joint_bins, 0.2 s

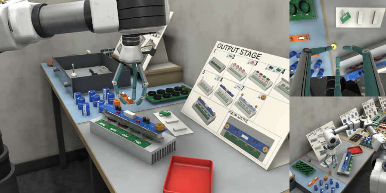R joints 112 55 -109 111 -85 81 10, 477 -198 854, 0 0 -100, -71 -70 -1, 41, tips 0 -27 200, 23 13 200, -23 13 200. Torso joints 261. Base. Camera -59 -1003 1246, 55 75 -36, 80 -59 0

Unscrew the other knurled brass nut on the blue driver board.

136 145 130 132 131 140 202 60 128 128 128 128 128 128 128 128 128 128 128 128 128
